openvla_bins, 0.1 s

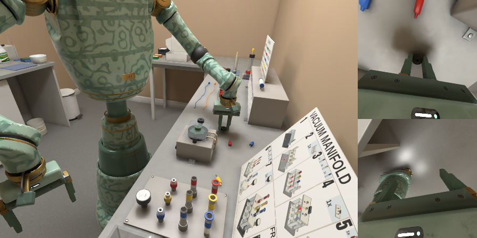R -333 232 492, -2 88 48, -71 33 -62, 110. L 205 38 889, -2 88 48, -99 -8 11, 25. Base. Camera 1282, 2 -88 -48

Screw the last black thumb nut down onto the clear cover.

128 128 128 128 128 128 255 125 116 116 128 102 113 44 128 128 128
